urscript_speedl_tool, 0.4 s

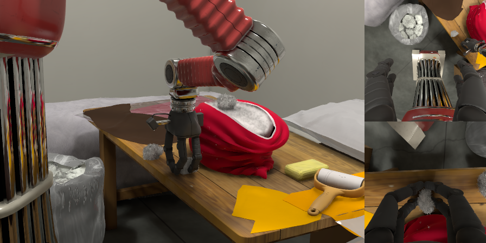R 7 507 1286, 0 100 0, -44 0 90, 0, tips 18 -9 143, 18 6 142, -18 9 143, -18 -10 143. L -318 78 1374, 0 100 0, 95 0 -30, 126, tips 18 74 147, 18 -74 147, -18 -74 147, -18 74 147. Camera 522, 0 29 96, 100 -2 0

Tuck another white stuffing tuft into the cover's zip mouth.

speedl(in_tool([0.000, 0.000, 0.000, 0.00, 0.00, 0.00]), a=5) # right
rq_move(222) # right
set_thumb([0.000, 0.003, -0.001]) # right
set_index([0.000, -0.003, 0.000]) # right
set_middle([0.000, -0.001, 0.000]) # right
set_ring([0.000, 0.004, 0.002]) # right
speedl(in_tool([0.000, 0.000, 0.000, 0.00, 0.00, 0.00]), a=5) # left
rq_move(0) # left
set_thumb([0.000, 0.000, 0.000]) # left
set_index([0.000, 0.000, 0.000]) # left
set_middle([0.000, 0.000, 0.000]) # left
set_ring([0.000, 0.000, 0.000]) # left
